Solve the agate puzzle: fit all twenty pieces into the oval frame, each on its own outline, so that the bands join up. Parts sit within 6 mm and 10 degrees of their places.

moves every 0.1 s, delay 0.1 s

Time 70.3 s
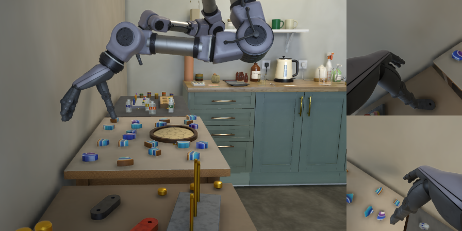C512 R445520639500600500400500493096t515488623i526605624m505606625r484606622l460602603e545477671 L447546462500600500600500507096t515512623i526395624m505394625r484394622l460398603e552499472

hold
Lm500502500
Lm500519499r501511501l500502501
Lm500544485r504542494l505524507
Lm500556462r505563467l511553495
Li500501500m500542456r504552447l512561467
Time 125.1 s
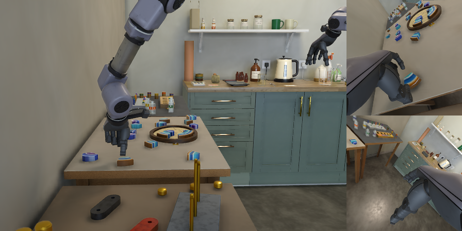C512 R663520640500600500468500595096t515488623i526605624m505606625r484606622l460602603e720477552 L459587507500600500521500402026t515482608i524425609m505456574r489460566l473462559e496467473

hold
L500505500
L500510500
L501514500
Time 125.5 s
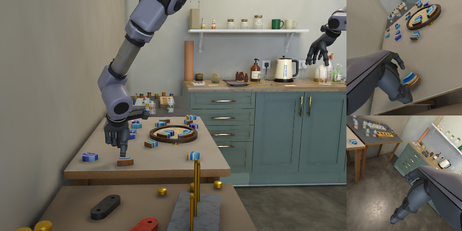C512 R663520640500600500468500595096t515488623i526605624m505606625r484606622l460602603e720477552 L459588507500600500521500402026t515482608i524425609m505456574r489460566l473462559e497468473

L500515500
L500512500
L500508500t500497500i500501500
L499504500t500494500i500505500
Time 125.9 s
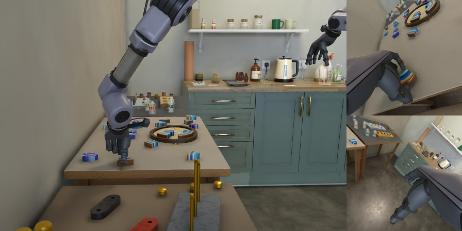C512 R663520640500600500468500595096t515488623i526605624m505606625r484606622l460602603e720477552 L460594507500600500521500402026t515482608i524425609m505456574r489460566l473462559e500475478

L500502500
L500501500i500504500
Lt500501500i500500501
Lt500500499i500502499
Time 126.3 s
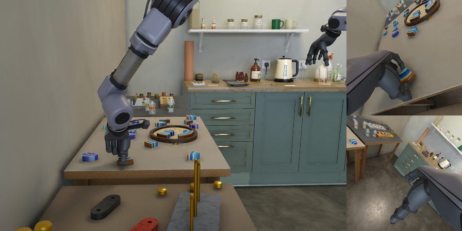C512 R663520640500600500468500595096t515488623i526605624m505606625r484606622l460602603e720477552 L459595507500600500521500402020t515477608i523429609m505456574r489460566l473462559e500476479

Lt501497499i500506498m500500497r500500497l500500498
Lt501494498i500508497
L500498500m500500497r500500497l500500498
L500493500t501492498i500507498m500500497r500500497l500500498
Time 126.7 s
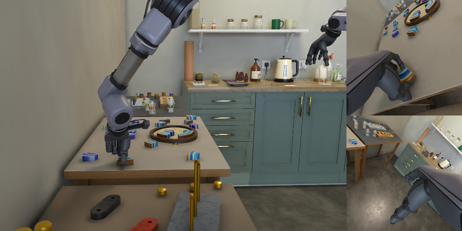C512 R663520640500600500468500595096t515488623i526605624m505606625r484606622l460602603e720477552 L460595507500600500521500402018t515477608i523431609m505456571r489460563l473462557e500476479

L500487501m500500497l500500498
L504481508500503500500t501492498m500500497r500500497l500500498
L509477516500506500500t501492498i499508498m500500497r500499497l500500498
L516480528500509500500m500500497l500500498
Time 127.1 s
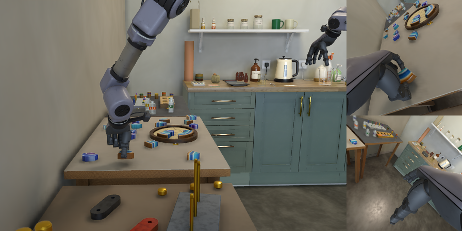C512 R663520640500600500468500595096t515488623i526605624m505606625r484606622l460602603e720477552 L461587511500600500517500401018t515476608i523431609m505456567r489460559l473462555e497467472

L522486537500511499500m500500497r500499497l500499498
L526493542500512499500
L525498541500510500500m500499498r500499498l500499498
L526499545501509500500
